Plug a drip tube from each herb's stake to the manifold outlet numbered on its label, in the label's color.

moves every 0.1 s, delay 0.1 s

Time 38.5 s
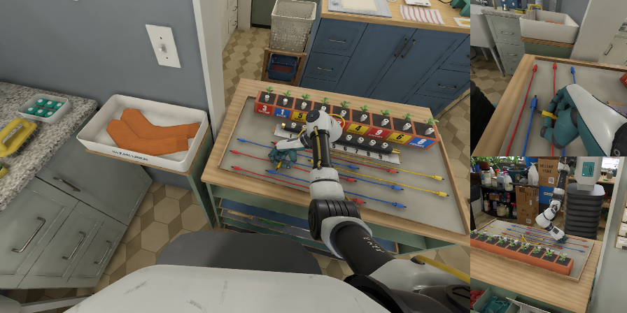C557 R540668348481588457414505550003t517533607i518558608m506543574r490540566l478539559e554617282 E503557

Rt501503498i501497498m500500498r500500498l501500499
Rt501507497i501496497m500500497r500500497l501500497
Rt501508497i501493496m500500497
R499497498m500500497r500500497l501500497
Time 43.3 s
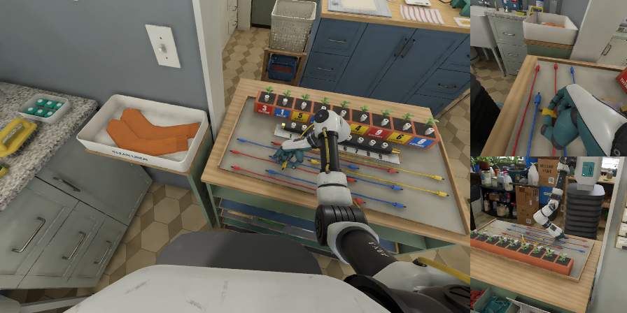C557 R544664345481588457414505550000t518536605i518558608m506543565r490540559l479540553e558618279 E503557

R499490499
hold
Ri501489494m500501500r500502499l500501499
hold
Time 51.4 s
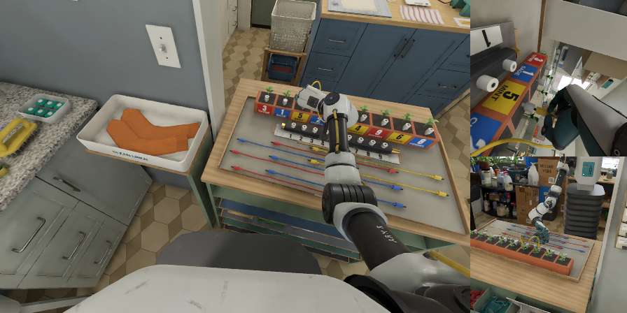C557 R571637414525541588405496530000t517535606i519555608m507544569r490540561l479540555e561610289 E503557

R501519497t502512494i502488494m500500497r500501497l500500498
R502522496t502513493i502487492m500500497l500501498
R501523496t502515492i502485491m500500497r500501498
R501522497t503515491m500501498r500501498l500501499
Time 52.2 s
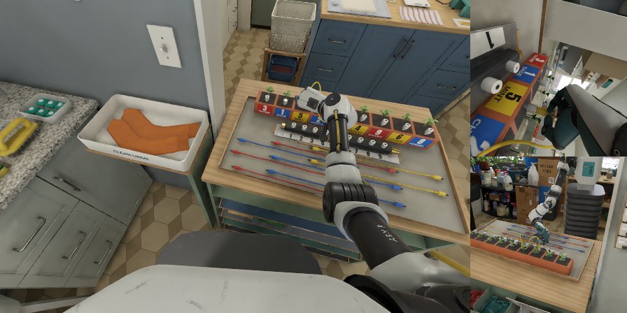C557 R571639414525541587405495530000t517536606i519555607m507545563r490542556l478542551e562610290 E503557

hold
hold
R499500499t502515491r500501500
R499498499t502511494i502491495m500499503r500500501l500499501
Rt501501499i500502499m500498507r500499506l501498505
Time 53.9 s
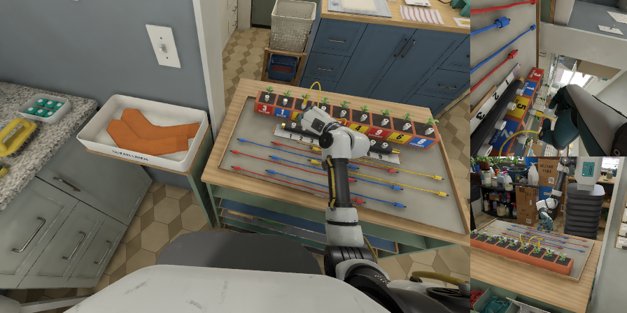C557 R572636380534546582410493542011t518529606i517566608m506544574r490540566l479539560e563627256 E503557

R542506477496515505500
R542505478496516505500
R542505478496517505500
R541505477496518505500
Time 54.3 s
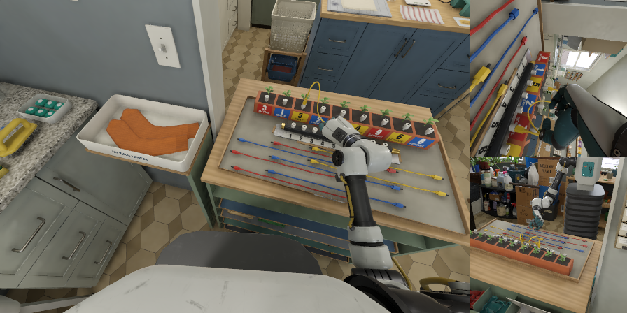C557 R591639369548554570422489562011t517529606i517566608m506544574r490540566l479539560e574626245 E503557

R541505477496518505500
R542505478496518505500
R542506478496518506500
R542506478495519506500
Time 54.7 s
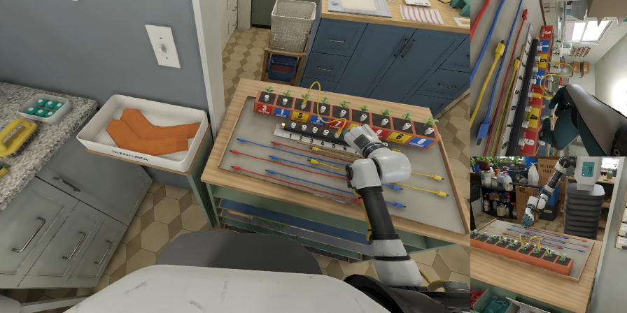C557 R610642359559562552442488580011t517529606i517566608m506544574r490540566l479539560e584621238 E503557

R542505478495519506500
R542505478496519505500
R542505477496518505500
R542505477496518506500
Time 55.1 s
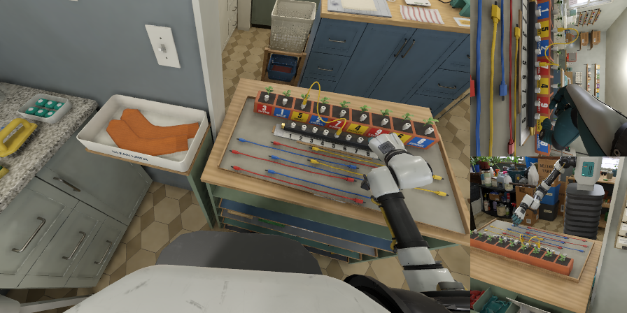C557 R629645349564571530467490594011t517529606i517566608m506544574r490540566l479539560e594614234 E503557

R542505478495518506500
R542506478495517505500
R542505478496516505500
R542505477496516505500
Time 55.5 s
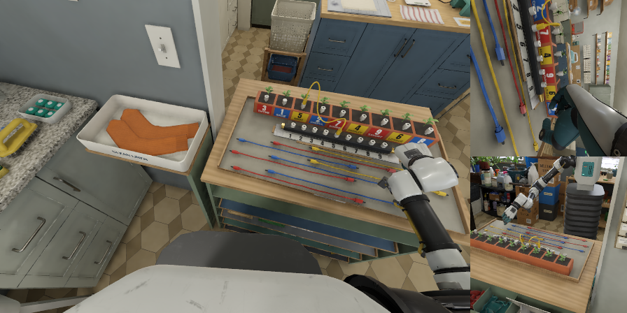C557 R648649338563578508493495600011t517529606i517566608m506544574r490540566l479539560e603606233 E503557

R542505477496515504500
R542505477497514504500
R541506478497513504500
R536509481497510503500
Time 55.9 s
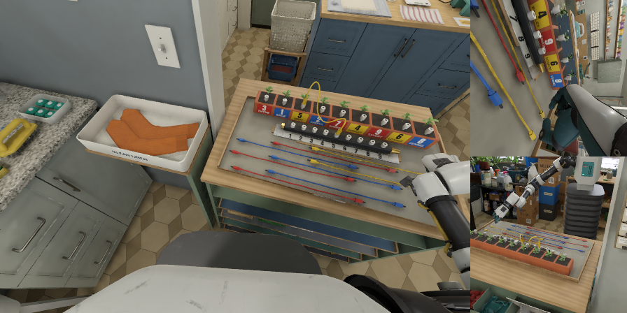C557 R667652327556582490517501599011t517529606i517566608m506544574r490540566l479539560e608600234 E503557

R529512484498508502500
R517515490499505501500
R506516496499503500500
R500510499
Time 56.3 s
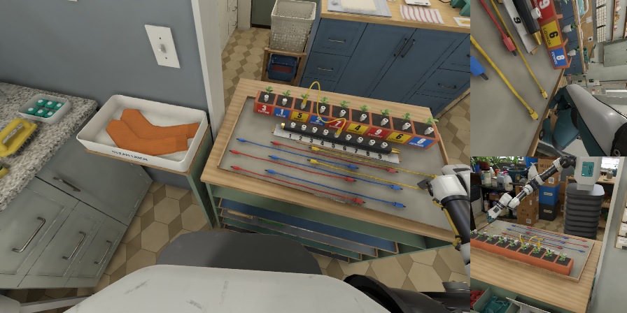C557 R680658320551584481529505596011t517529606i517566608m506544574r490540566l479539560e608600239 E503557

hold
hold
hold
R501506498
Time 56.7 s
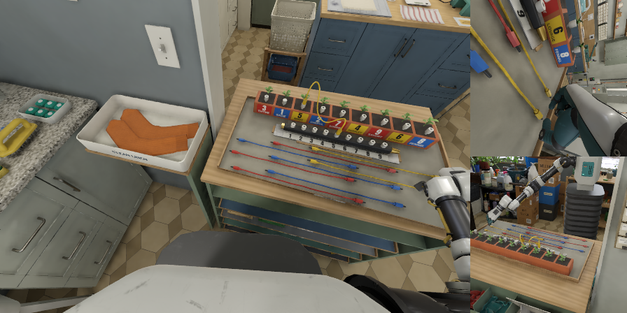C557 R681661320551584480530505595011t517529606i517566608m506544574r490540566l479539560e606602241 E503557

R502513497
R502514498
R500511499
R499508499500499499500
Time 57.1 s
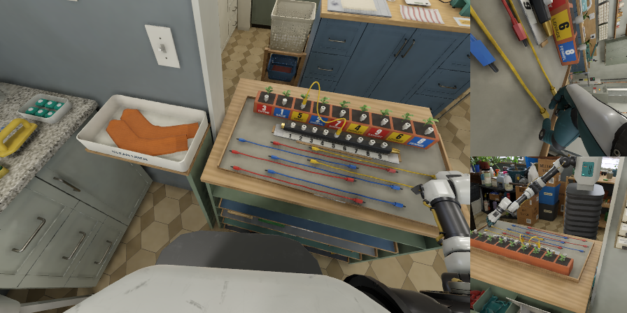C557 R682667319551584480530505595011t517529606i517566608m506544574r490540566l479539560e604605243 E503557

R499505499
R498502500500500500500
hold
hold
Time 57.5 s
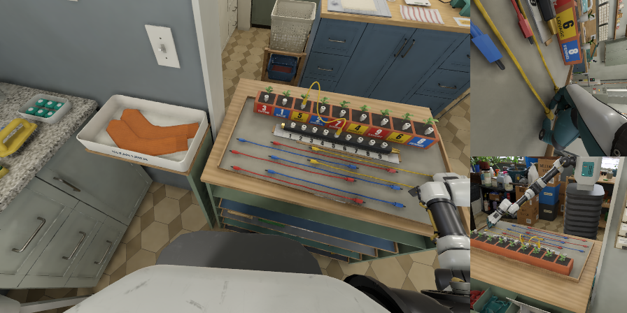C557 R682669319551583480529505596011t517529606i517565607m506544574r490540566l479539560e603606245 E503557

Rt500504500i501495500
hold
Rt500504500
Ri500495500
Rt500502500i500495500
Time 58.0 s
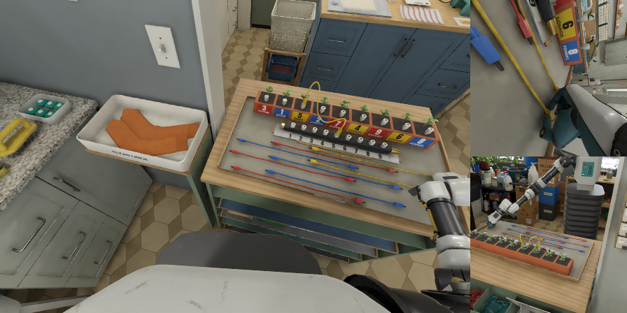C557 R682669319551584480529505596006t518532606i518563608m506544574r490540566l479539560e603606245 E503557

Rt500498500i500495500
Rt500496500i501495500
R499500497t501503498i501495497m500500499
Rt502514494i503488493m500500497r500500498l500500498
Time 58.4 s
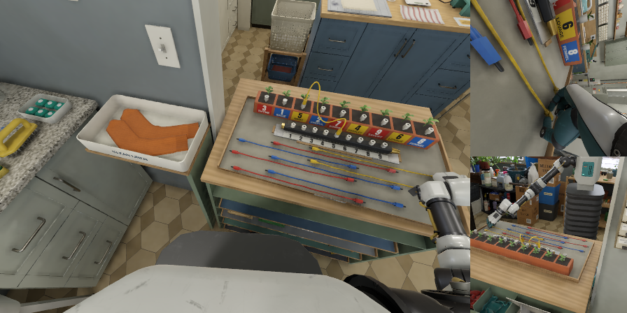C557 R682669319551584480529505596005t517531606i518559608m506544574r490540566l479539560e603606245 E503557

Rt503522489i504482488r500500497
R498498499t502522487i503481487m501500497l501500497
R498495499i503480487m501500497r500500497
R499491499m500500497r500500497l501501498
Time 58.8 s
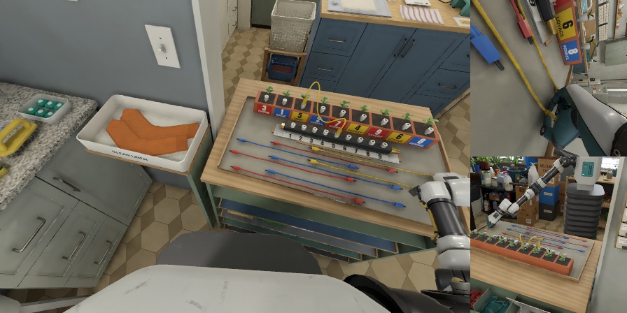C557 R682669319551584480529505596001t518535606i519558607m506544572r490540564l478539558e603606245 E503557

R499488499t502517490i503483490m500500497r500500497l501500498
R498487500t501512493i503487493m500500497r500500497l500500498
R499486499t500508495i502490495m500500497l500500498
R499486499m500500497r500501497l500500498
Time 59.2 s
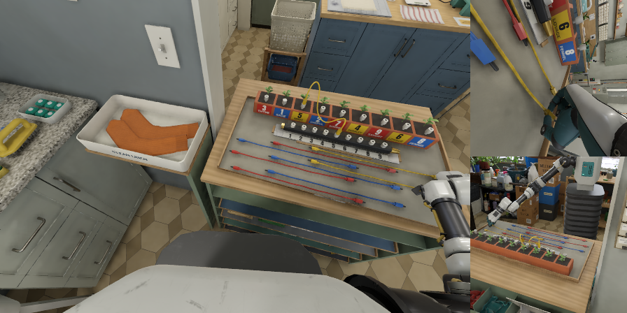C557 R682665319551584480529505596001t518535606i518558607m507544567r491540560l479540555e604604243 E503557

R498487500m500500497l500501498
R498490500
R499494500m500501498r499501499l500501499
hold
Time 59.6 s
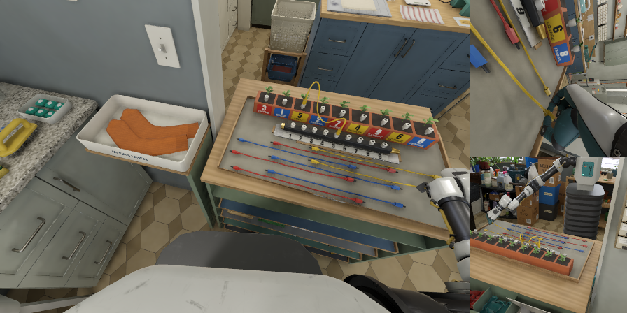C557 R682660319551583480529505596002t518534606i519557607m507544564r491541557l479541552e607602240 E503557

hold
Rt501510495r500501499l500501499
hold
R495494500501501500500
R488484500503502501500
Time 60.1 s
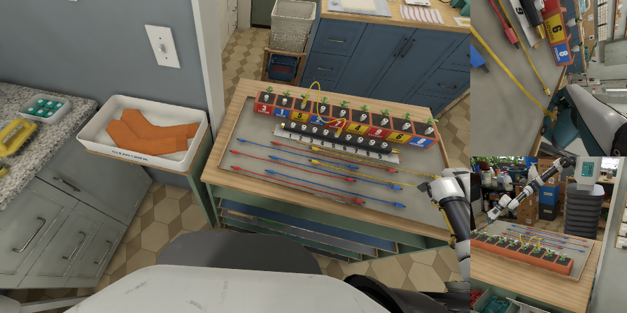C557 R682660319551584480529505595002t518534606i519557607m507545562r490542556l478542551e607601240 E503557

R477477500506504503500
R463480500510508505500
R454486501513510506500t501512493i502489494r500501500
R451489502515511507500t501514492i502487493
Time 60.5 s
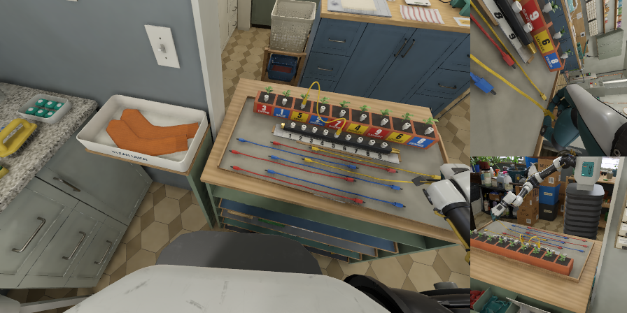C557 R670653319545588486537496593002t518534606i519557607m507545562r490542556l478542551e611595231 E503557

R452491502517513508500t502517490i503485491
R452491502518514509500t502518489i502483489
R453491502517514509500t503520487i501482487
R452491502517514508500t504521486i504481486
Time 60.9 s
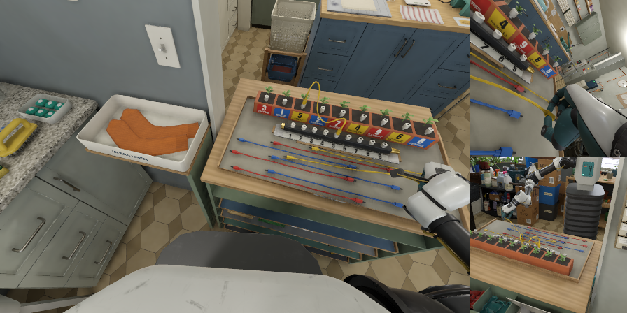C557 R649649321534594502555479580002t517534606i519557608m507545562r490543556l478542551e613590222 E503557

R451492502518514508500
R452492502518513508500i504481487
R452492502517512508500
R452492503515511507500
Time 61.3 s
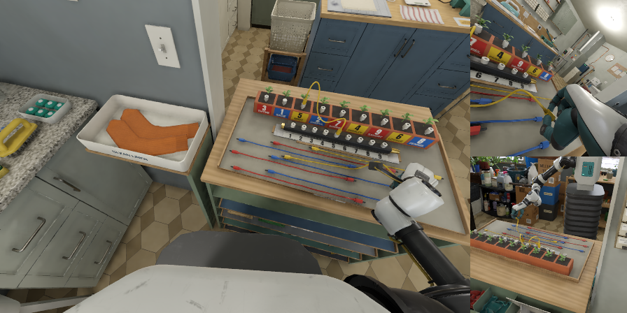C557 R627646322524595521573468560001t519535606i519557607m507545562r490543556l478542551e604602217 E503557

R455492503513510506500
R460493503510508505500
R469495502506505503500t500518489i503484489r499501499
R484497502503502502500t500513492i503487492m500501499l500500499
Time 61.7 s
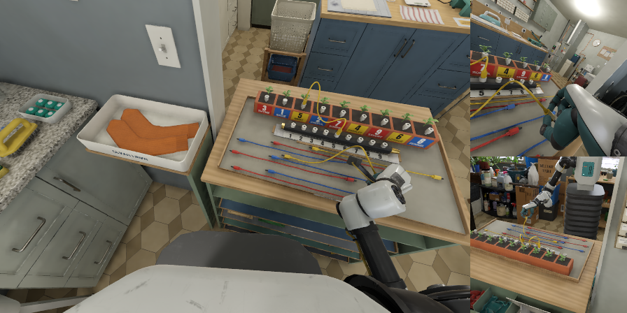C557 R609643323520591535583465542001t519535606i519557607m507545562r490543556l478542551e581620216 E503557

Rt499509495i502491495
hold
hold
Rm500500501
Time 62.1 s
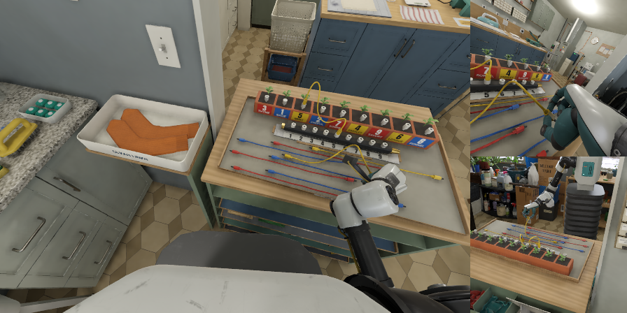C557 R607643323520591536584465541002t518535606i520557607m506546562r489544555l478542550e576623217 E503557

hold
R498499502
hold
hold
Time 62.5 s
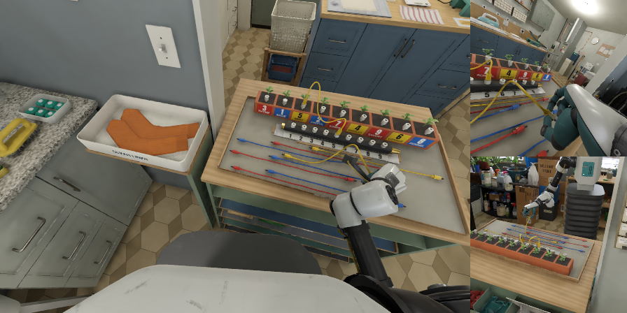C557 R607643324520591536584465541002t518535606i520557607m506546562r489544555l478542550e575623217 E503557

hold
hold
R498498501e503502500
Re506506501
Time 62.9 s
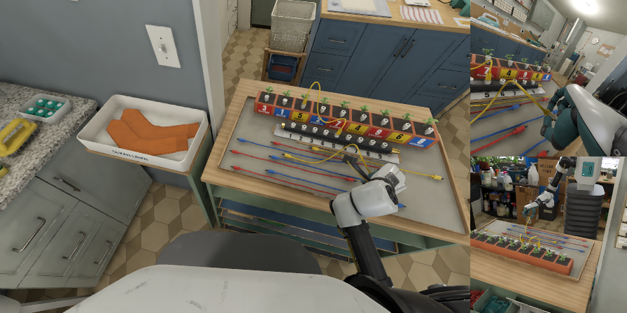C557 R607643324520591536584465541002t518535606i520557607m506546562r489544555l478542550e575623217 E503557

Re510510502
Re513512502
Re514512503
Re514512503
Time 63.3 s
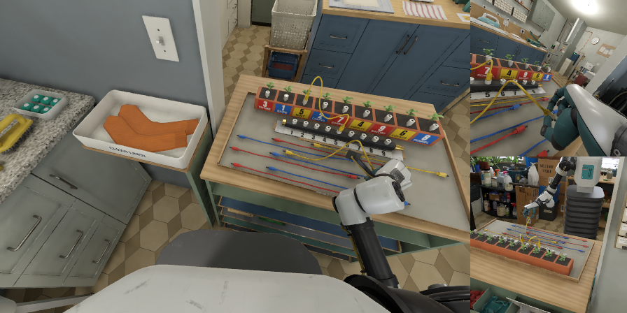C557 R607637323519591536584465541002t518535606i520557607m506546562r489544555l478542550e578621217 E503557

Re514511504
R499498500e513509503
Re511505502
R499499501
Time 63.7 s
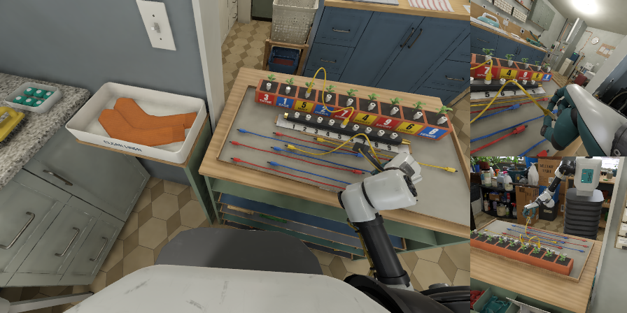C558 R607629322520591536584465541002t518535606i520557607m506546562r489544555l478542550e582620218 E503557

hold
hold
hold
hold
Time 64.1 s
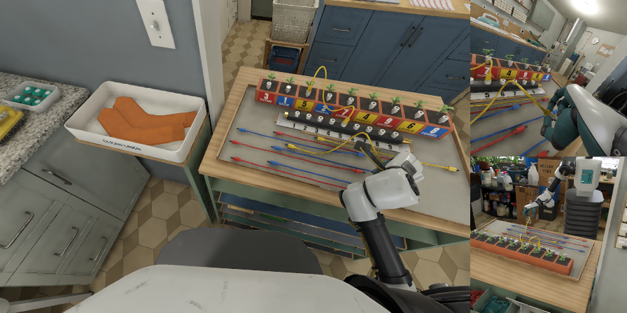C558 R607629322520591536584465541002t518535606i520557607m506546562r489544555l478542550e583620218 E503557

R493500516504503501500
R487501532508506503500
R483502542513510506500
R482503545518514508500
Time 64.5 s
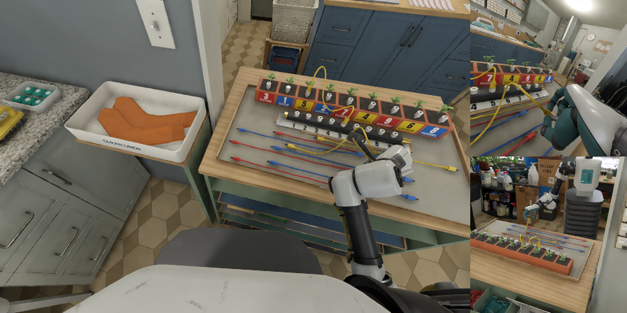C558 R604629331519588543588465533002t518535606i520557607m506546562r489544555l478542550e572626227 E503557

R482504544521516509500
R484504541522516509500
R485503538522516509500t501510495i500492496l500500501
R485503538522516509500
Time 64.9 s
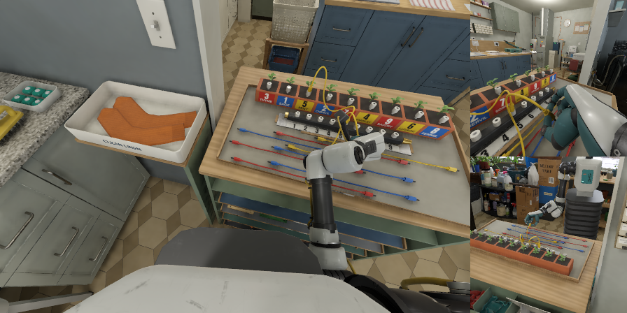C558 R597631350520575563596473501002t518535606i520557607m506546562r489544555l478542550e551631244 E503557

R484504541522516510500
R486506542522516510500l501500500
R491507541519514508500
R497509538515511507500
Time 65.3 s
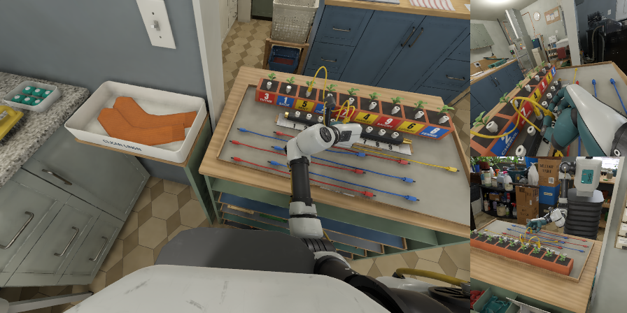C558 R592632367527557577596489474002t518534606i518557607m506546562r489544555l477542551e541628260 E503557

R502508531510507504500t501512493i502489494m500499500
R505507523504503502500t502514492i503487493
R505505516501500501500t502516490i503486491
R504503511t501512493i502489494m500500499
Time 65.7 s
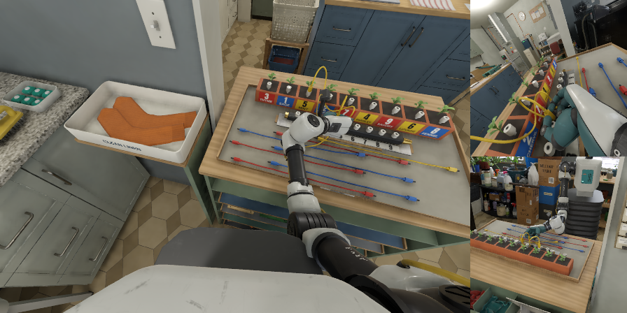C558 R593636382533547582593500462002t518535606i518557607m506545563r489544555l478542551e542622274 E503557

R501501505t501510495i502492496
hold
Rm500500501
R499499499
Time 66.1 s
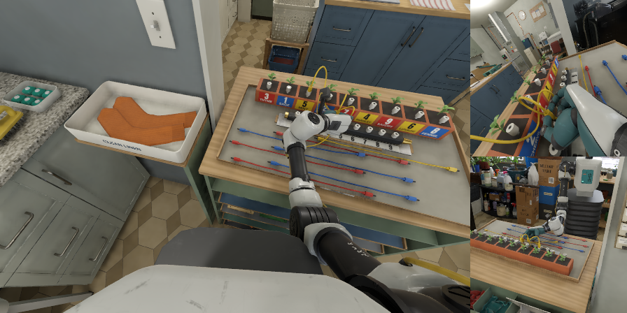C558 R593637385533547582593500463002t518534606i519557607m507545562r489544555l478542551e543621277 E503557

hold
hold
hold
hold
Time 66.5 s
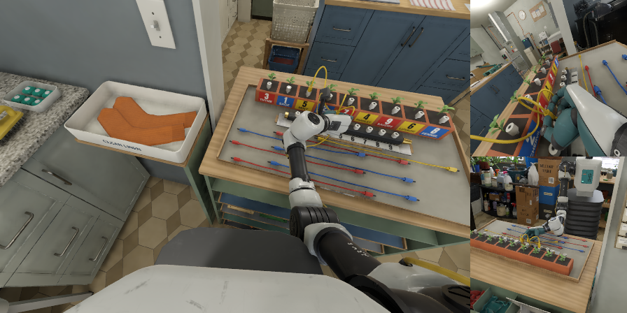C558 R593638385533547582593500463002t518534606i520557607m506545563r489544555l478542551e543621277 E503557

hold
hold
R499500499501500501500
R498502499501501503500
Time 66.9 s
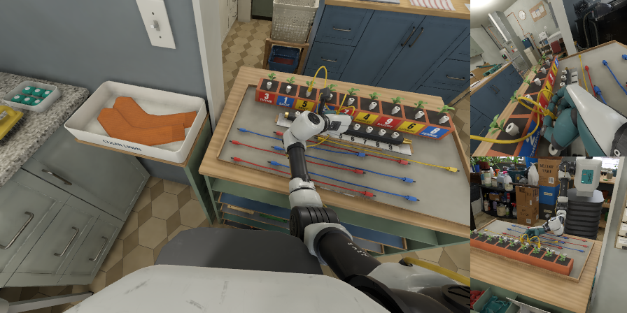C558 R593638385533547582593501463002t518534606i520557607m506545563r489544555l478542551e543621277 E503557

R499502499
R499501500
R499502500501500500500
R499501499
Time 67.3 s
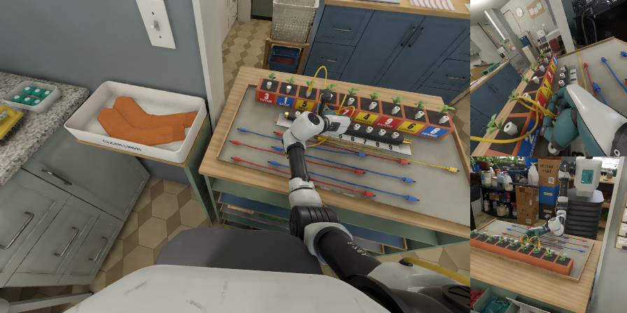C558 R593639385532547582592503462002t518534606i520557607m506545563r489544555l478542551e543620277 E503557

R499502498
R498502497
R498502497t501511494i501491495
R498503497t501513493i501488494
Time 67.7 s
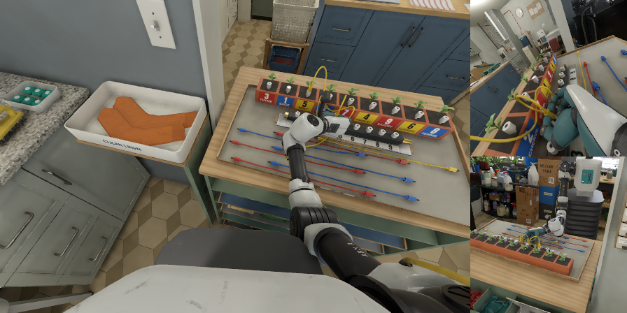C558 R593640384532546583592503462002t519534606i520557607m506545563r489544555l478542551e543621277 E503557

Rt501515491i501487492
Rt501517490i502485491
R498502498t501519488i503483489
Rt501521486i501481488
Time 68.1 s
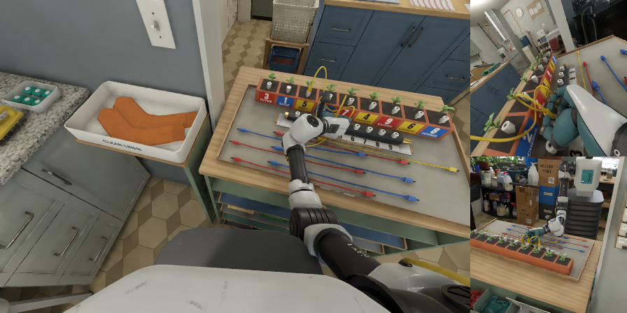C558 R593640384532546583592503462001t519535606i521557607m506545563r489544555l478542551e543621276 E503557

hold
hold
R498504498
R498506498
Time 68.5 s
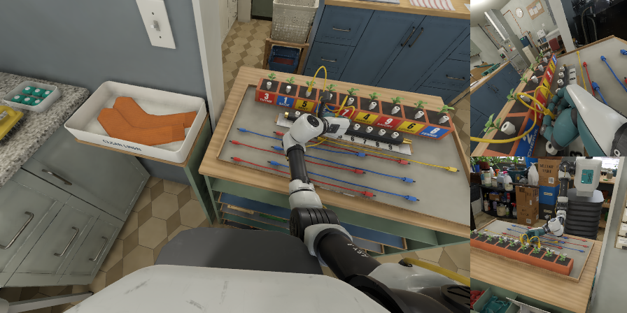C558 R593640384532546583592503462001t519535606i519557608m506545563r489544555l478542551e543621276 E503557

R499508498
R499509498
hold
hold
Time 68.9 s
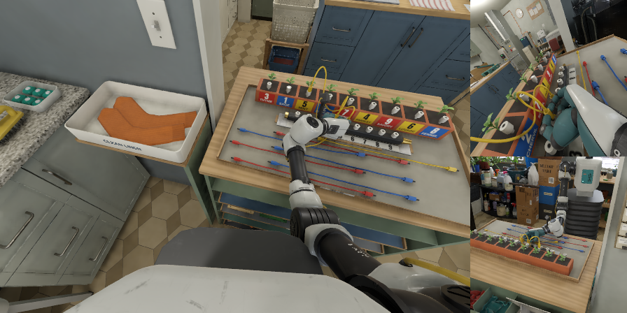C558 R594641384532546583592503462001t520535605i519557608m506545563r489544555l478542551e544621277 E503557

hold
hold
R498503499t500519489i503482489
R498500499t500509495i501491495
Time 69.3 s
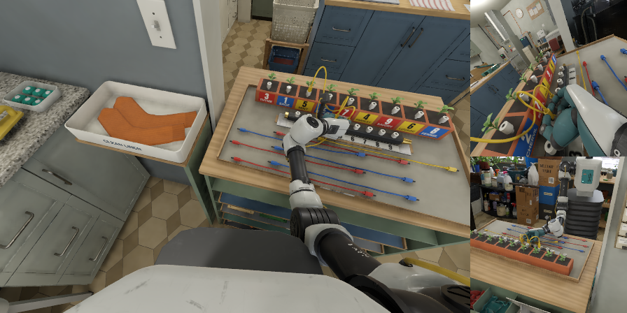C558 R594641384532546583592503462001t520535605i519557608m506545563r489544555l478542551e544621277 E503557

R498499499t500499500i500499500
R498498499t500497500i500502500
R498495499t500496500i500504500
R498491499
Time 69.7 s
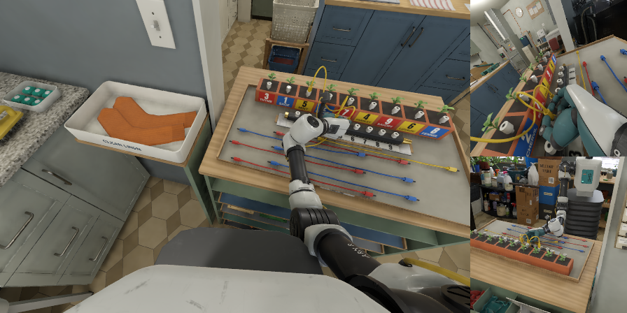C558 R593641384532547582592503462004t520533606i519559608m506545563r489544555l478542551e543621276 E503557

R498488499
R498488498i500501500m500499503r500499502l500499501
R499492498t499501500i500501500m500499507r501497504l501497503
Rt498501500m500498507r501497505l500499504
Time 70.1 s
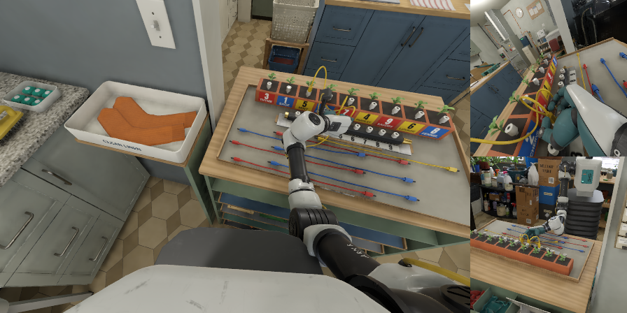C558 R593637383532547582592503462007t520531606i519562608m506544564r490543556l478541551e543621276 E503557

Ri499501500m500500506r500498507l501499503
Rm500500505l501499506
Rr500500504
Rt499500501r500500502
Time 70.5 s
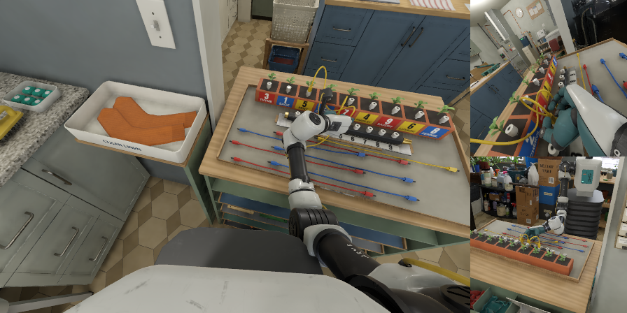C558 R593637383532547582592503462007t518532606i518563608m507543573r490540564l479539557e543621276 E503557

Rr500500502
R500497498
hold
hold
Rm500500501
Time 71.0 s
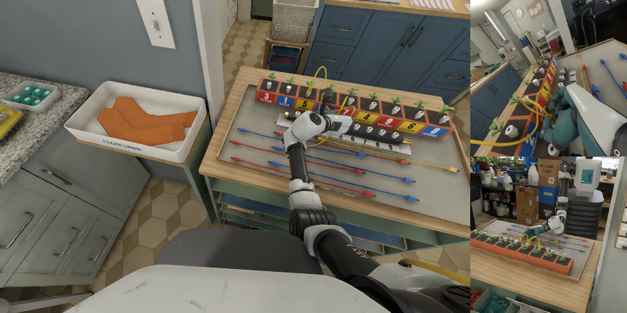C558 R593637383532547582592503462007t517532607i518563608m507543574r490540566l479539559e543621276 E503557

hold
Rt500505500i500495500
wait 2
Ri500495500
Rt500496500i501495500
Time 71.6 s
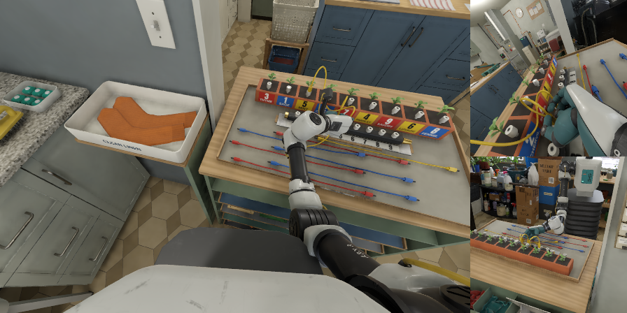C558 R593637383532547582592503462000t517536607i518558608m507543574r490540566l479539559e543621276 E503557

Ri501495500
Rt500498500
Rt500504498i500497498m500500499r500500499
Rt501511495i501493495m500500497r500500497l500501498
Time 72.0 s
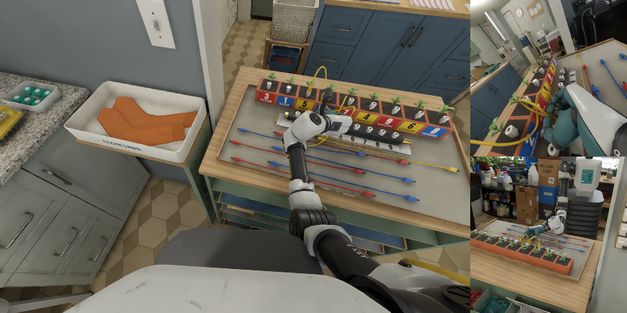C558 R593637383532547582592503462000t517533607i519553608m507543574r490540566l479539559e543621276 E503557

Rt502516492i503488492l501500497
Rt502516491i503486491m500500497r500500497l501500497
Rt502517491m500500497r500500497l501500498
R498501499i503485490m500500497r500500497l500500498
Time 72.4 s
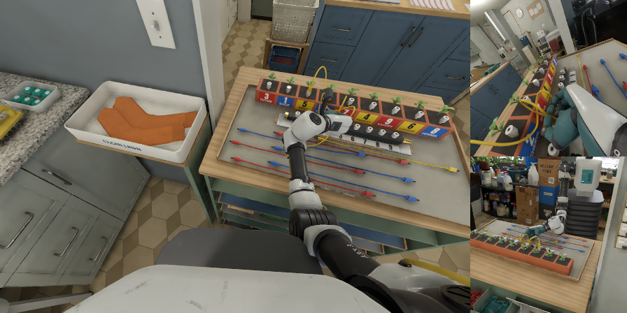C558 R593637383532547582592503462000t517535607i519554608m507543571r490540563l479539557e543621276 E503557

R497504498m500500497r500500497l500500498
R497508497m500500497r500500497l500500498
R498511498
R499513498t502518489m500500497r500501498l500501498
